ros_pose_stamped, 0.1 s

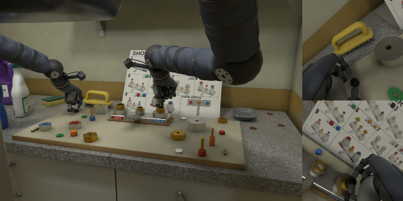R 599 -81 78, 3 0 -100, 100 -7 3, 7, tips 18 31 107, 18 61 108, 6 45 62, -10 43 56, -22 42 51. L 646 298 26, 3 0 -100, -100 -3 -3, 20, tips 17 -22 106, 17 -71 108, 6 -44 74, -10 -40 66, -21 -39 59. Camera -262 -254 335, 94 23 -26, 23 -97 -1
right_pose: {position: {x: 0.5988, y: -0.0810, z: 0.0782}, orientation: {x: 0.730, y: 0.683, z: 0.012, w: 0.012}}
right_gripper: {position: 0.0071}
right_thumb: {thumb_x: 0.0176, thumb_y: 0.0312, thumb_z: 0.1065}
right_index: {index_x: 0.0179, index_y: 0.0613, index_z: 0.1081}
right_middle: {middle_x: 0.0063, middle_y: 0.0454, middle_z: 0.0624}
right_ring: {ring_x: -0.0102, ring_y: 0.0425, ring_z: 0.0558}
right_little: {little_x: -0.0220, little_y: 0.0417, little_z: 0.0509}
left_pose: {position: {x: 0.6462, y: 0.2985, z: 0.0260}, orientation: {x: -0.718, y: 0.696, z: -0.010, w: 0.013}}
left_gripper: {position: 0.0202}
left_thumb: {thumb_x: 0.0166, thumb_y: -0.0223, thumb_z: 0.1062}
left_index: {index_x: 0.0168, index_y: -0.0713, index_z: 0.1077}
left_middle: {middle_x: 0.0062, middle_y: -0.0436, middle_z: 0.0739}
left_ring: {ring_x: -0.0099, ring_y: -0.0403, ring_z: 0.0658}
left_little: {little_x: -0.0209, little_y: -0.0395, little_z: 0.0593}

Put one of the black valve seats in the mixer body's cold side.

right_pose: {position: {x: 0.5989, y: -0.0813, z: 0.0754}, orientation: {x: 0.730, y: 0.683, z: 0.012, w: 0.011}}
right_gripper: {position: 0.0000}
right_thumb: {thumb_x: 0.0181, thumb_y: 0.0356, thumb_z: 0.1042}
right_index: {index_x: 0.0190, index_y: 0.0540, index_z: 0.1046}
right_middle: {middle_x: 0.0063, middle_y: 0.0446, middle_z: 0.0631}
right_ring: {ring_x: -0.0106, ring_y: 0.0421, ring_z: 0.0562}
right_little: {little_x: -0.0216, little_y: 0.0417, little_z: 0.0509}
left_pose: {position: {x: 0.6461, y: 0.2977, z: 0.0264}, orientation: {x: -0.718, y: 0.696, z: -0.010, w: 0.014}}
left_gripper: {position: 0.0203}
left_thumb: {thumb_x: 0.0167, thumb_y: -0.0220, thumb_z: 0.1062}
left_index: {index_x: 0.0165, index_y: -0.0712, index_z: 0.1079}
left_middle: {middle_x: 0.0062, middle_y: -0.0436, middle_z: 0.0740}
left_ring: {ring_x: -0.0099, ring_y: -0.0404, ring_z: 0.0659}
left_little: {little_x: -0.0206, little_y: -0.0395, little_z: 0.0592}
